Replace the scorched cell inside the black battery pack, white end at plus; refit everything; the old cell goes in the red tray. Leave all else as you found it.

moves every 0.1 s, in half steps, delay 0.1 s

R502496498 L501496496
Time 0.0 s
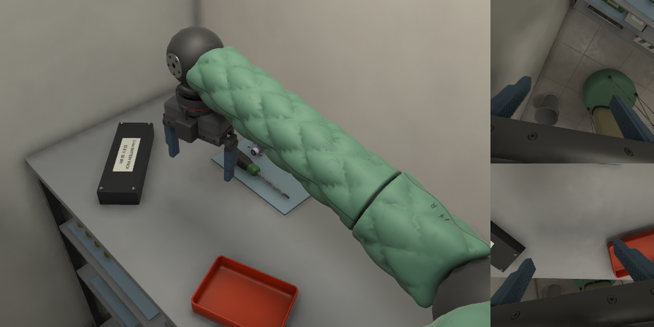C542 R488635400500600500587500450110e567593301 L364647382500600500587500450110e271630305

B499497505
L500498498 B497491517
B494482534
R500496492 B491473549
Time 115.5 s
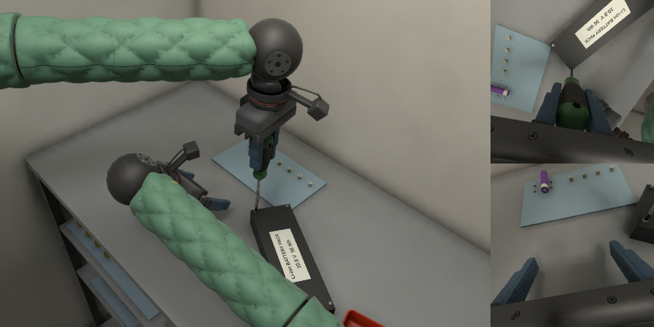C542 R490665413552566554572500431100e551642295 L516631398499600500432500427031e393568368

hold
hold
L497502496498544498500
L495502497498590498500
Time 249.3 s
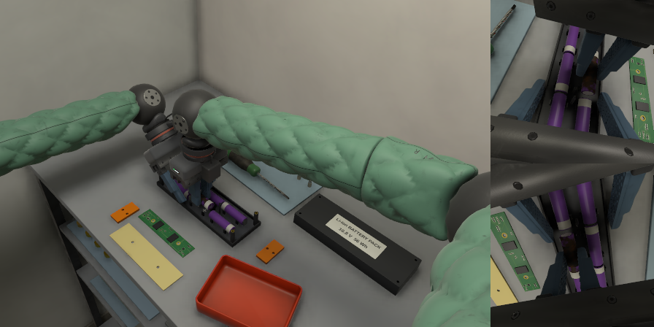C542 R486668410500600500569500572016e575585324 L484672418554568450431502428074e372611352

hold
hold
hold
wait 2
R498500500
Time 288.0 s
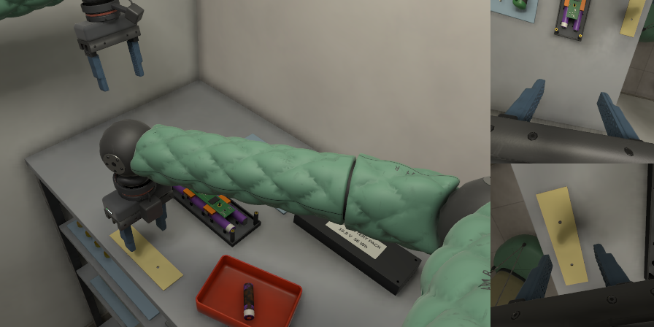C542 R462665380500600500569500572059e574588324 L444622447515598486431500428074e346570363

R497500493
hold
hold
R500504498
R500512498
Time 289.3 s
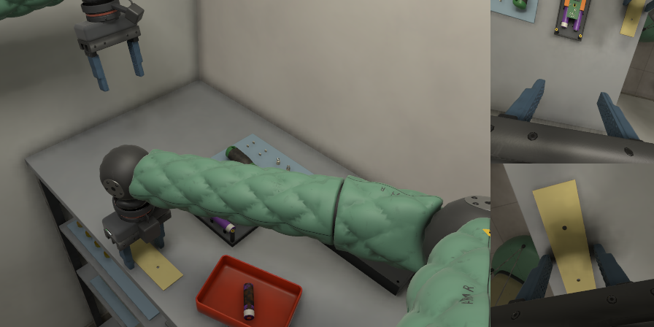C542 R461676379500600500569500572059e571594322 L444622447515598486431500428074e346570363

R502498498500500500483
hold
hold
hold
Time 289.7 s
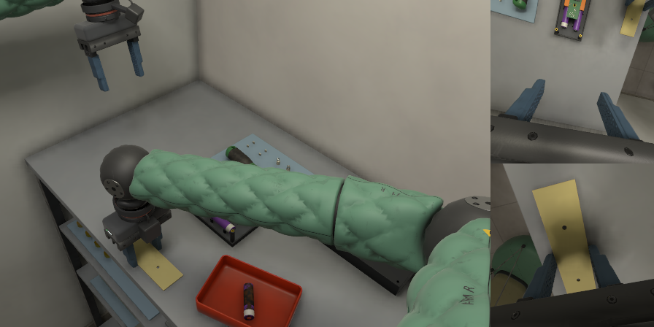C542 R461676379500600500569500572045e571594322 L444622447515598486431500428074e346570363

hold
R500498498500500500495
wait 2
R500490498
R502480500
R510458508e502478510
R520440521
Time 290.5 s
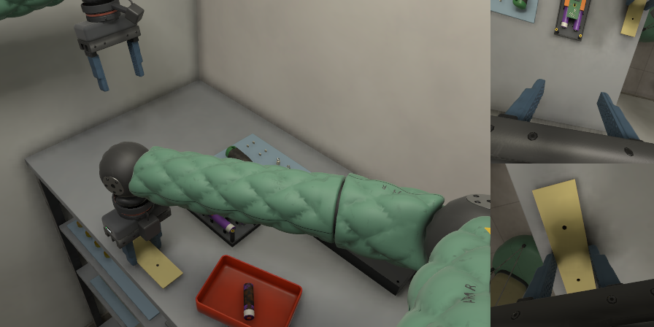C542 R461674379500600500569500572045e572594323 L444622447515598486431500428074e346570363

R537434544
R555446565
R571470584
R579488595e501482506
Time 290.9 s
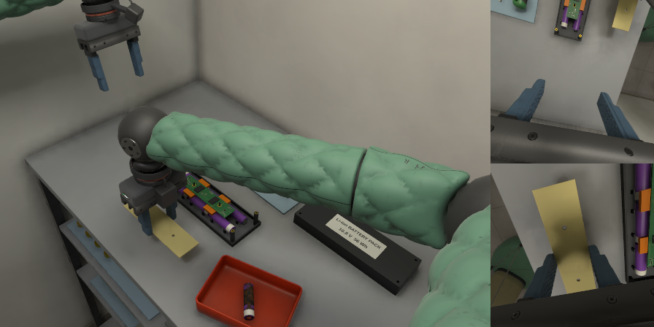C542 R470662390500600500569500572045e575586323 L444622447515598486431500428074e346570363

R581502596e494488509
R574506588e488494510
R555508563
R534504540
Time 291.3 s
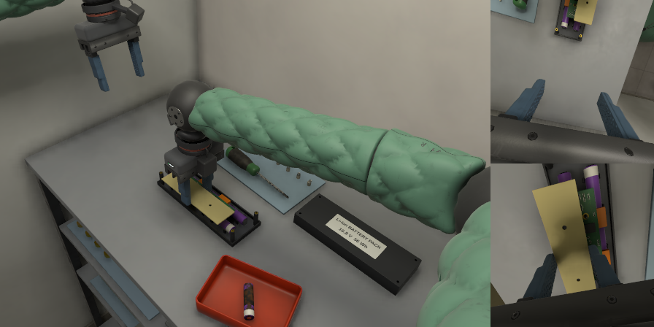C542 R486663409500600499569501572045e577583324 L444622447515598486431500428074e346570363

R513502516
R503498504
hold
hold
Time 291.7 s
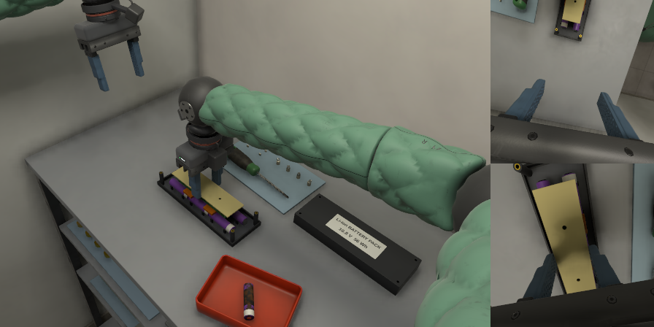C542 R489664413500600500569500572045e576582324 L444622447515598486431500428074e346570363

R500502498
R500506498
R500510498500502500500
R500510498
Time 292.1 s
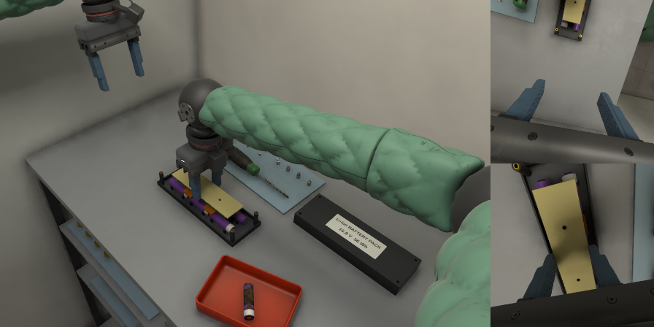C542 R489666413500600500570500572045e576583324 L444622447515598486431500428074e346570363

R499510496
R499508496
R500504498
R500500498
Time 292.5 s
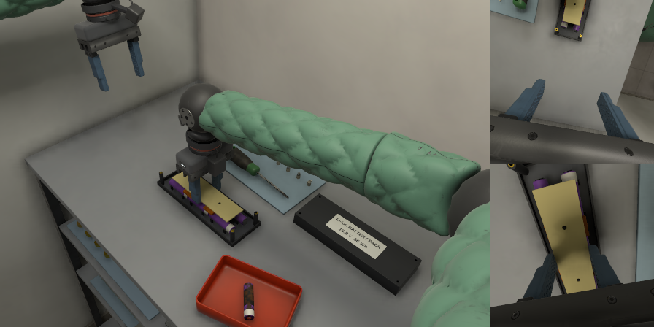C542 R489668413500600500570500572045e575584324 L444622447515598486431500428074e346570363

hold
hold
R500496498500500500510
R500496498500500500509
hold
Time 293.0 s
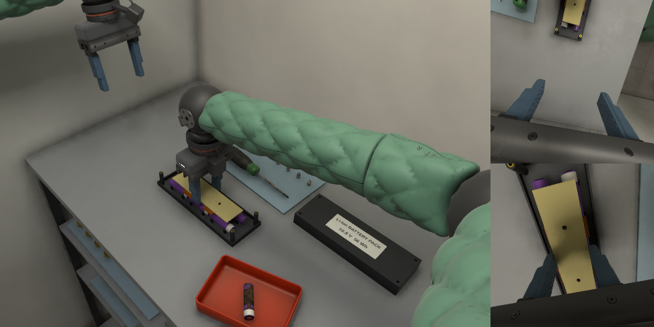C542 R489668413500600500570500572053e575584324 L444622447515598486431500428074e346570363

hold
R500494498
R500490498
R506482497
R513472493
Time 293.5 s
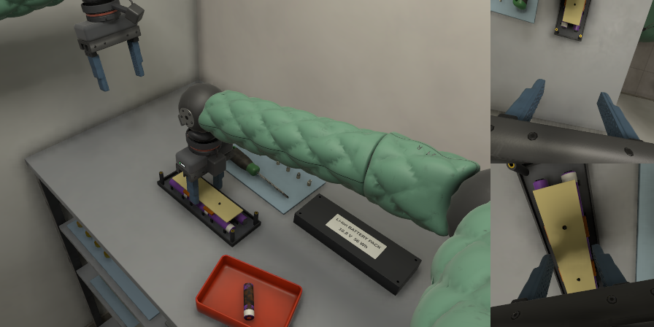C542 R488667413500600500570500572054e575584324 L444622447515598486431500428074e346570363

R532470486500500500540
R559476477500500500540e535486479
R589484467500500500540e554486461
R609488461500500500538e563492447
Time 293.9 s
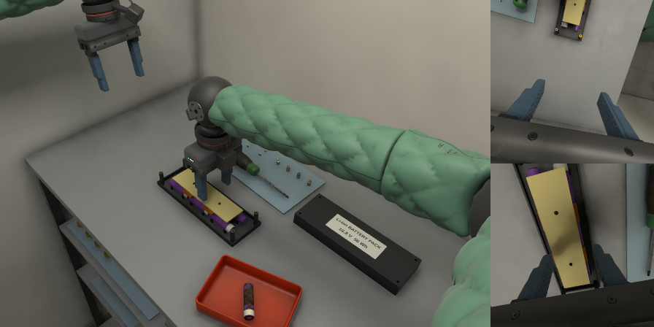C542 R495663411500600500570500571065e582581321 L444622447515598486431500428074e346570363

R620492459e566492441
R620494459e564488439
R622494458e559490438
R622494456e557488436
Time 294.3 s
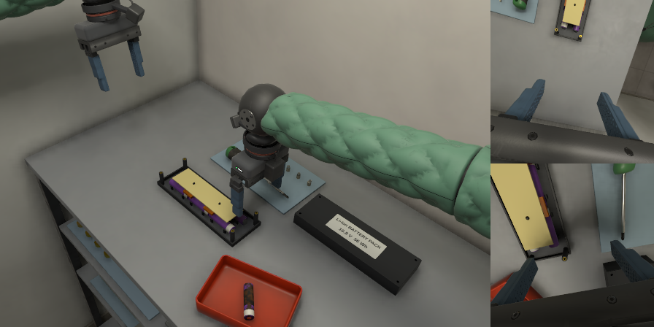C542 R518661404500600500570500572103e597577307 L444622447515598486431500428074e346570363

R618494457e551488437
R620492457e549488436
R613492460e542488441
R609496461e536490444
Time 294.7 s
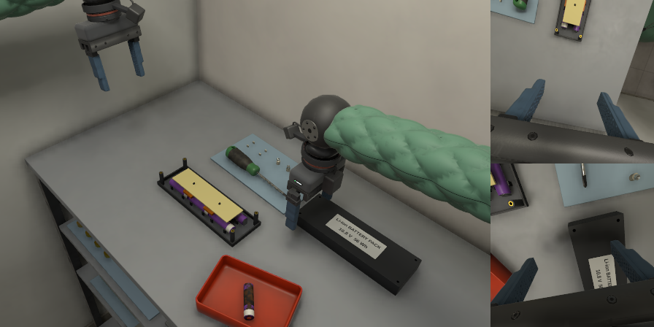C542 R544660396500600500570500572103e611573292 L445622447515598486431500428074e346570363

R588496469e525494459
R559496477e512494479
R530496488e502498498
Re495504507
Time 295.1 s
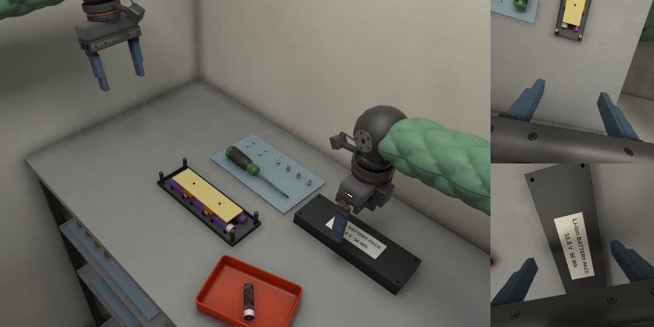C542 R562660389500600500570500572103e619570280 L445622447515598486431500428074e346570363

R500496498
hold
hold
hold
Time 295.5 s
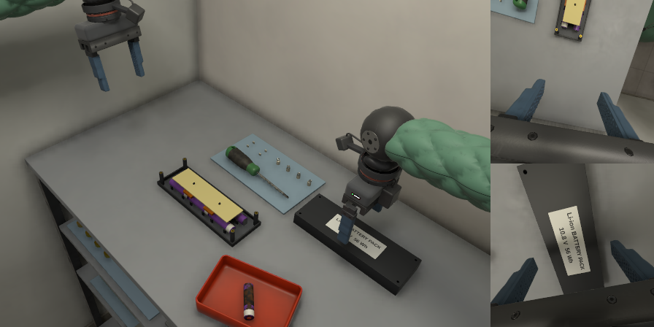C542 R564660389500600500570500572103e619570279 L444622447515598486431500428074e346570363

hold
R495496497
hold
hold
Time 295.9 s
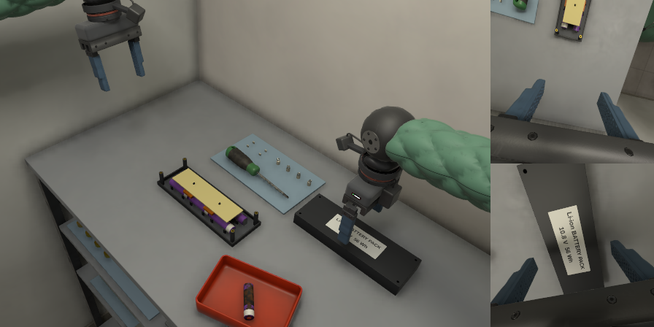C542 R564660389500600500570500571103e619570279 L445622447515598486431500428074e346570363

hold
R498504498
R498514498
R498530498500498500500
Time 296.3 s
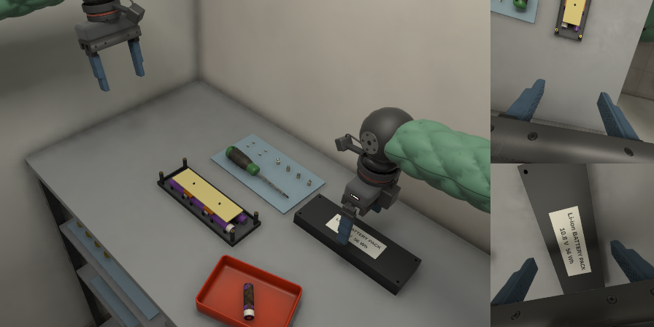C542 R564661389500600500570500571103e619570279 L444622447515598486431500428074e346570363

R498540498
R500544498
R500538498
R498526498
